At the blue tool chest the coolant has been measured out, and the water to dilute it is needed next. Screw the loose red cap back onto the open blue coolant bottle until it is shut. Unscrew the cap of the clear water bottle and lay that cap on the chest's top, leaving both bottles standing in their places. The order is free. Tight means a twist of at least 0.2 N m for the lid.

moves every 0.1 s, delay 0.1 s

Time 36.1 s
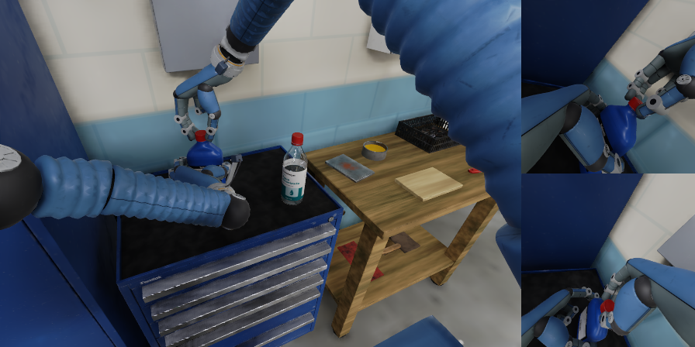C535 R456591433499600499411500545029t526547697i541601699m511604699r481566592e525478332 L456623434508531595600499491108t527492699i541358700m510359700r481431590e420547308

R500498499501542499500
R500498498501535498500
R499498498501529498500e443523469
R499498498501524498500e461520481
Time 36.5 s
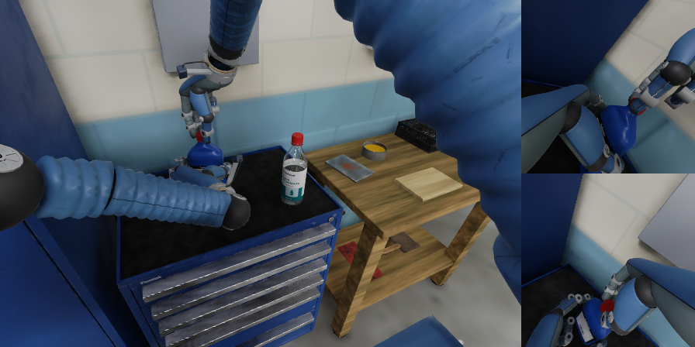C535 R457592434498600499444500583029t526548698i541601699m511604699r481568590e508474316 L456623434508531595600500491108t527492698i541358700m511359700r481431590e420547308

R500498498501517498500e478515492
hold
R501497498500503498500
Rt501516496r500501500
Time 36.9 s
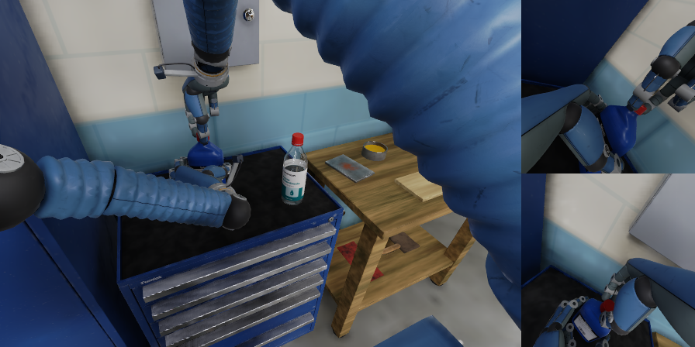C535 R457592434499600500464500593029t526548698i541601699m511604699r481568590e500476309 L456623434508531595600500492108t526492698i541358700m511359700r481431590e421547308

Rt501511497i500496498m499494498r500501499
hold
Rt500505499i500498500m500497499r500499500
R500497497500499500500t500499500i499500501m501500500
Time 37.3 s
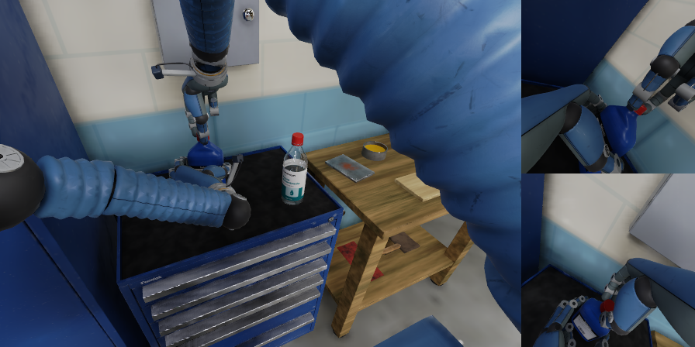C535 R457592434500600500465500594029t526547698i542602699m511604699r481569589e499477308 L456623434508531595600500492108t526492698i541358700m511359700r481431590e421547308

Rt500498500i499501500m501502500
R500498498500499500500t500497500i499503500m500503500
R500499498500491500500t500497500i500504500m500504500
R500499498500479500500t500493500i500508500m500507500r500499506e542496541
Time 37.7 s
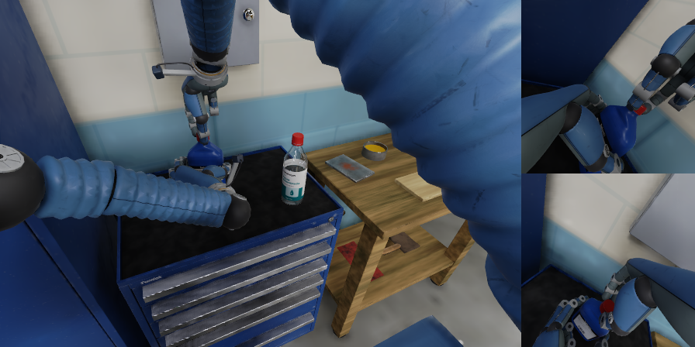C535 R457591434500600500464500593034t526545698i541603699m512606700r481568590e499476309 L456623434508531595600500492108t526492698i541358700m511359700r481431590e421547308

R500499498500468500500i501507500m500504500r500497509
R501497499499462501500i501504500r500498512
R501497499499459502500r500499509
R501496500499458502500r500500506e550528557
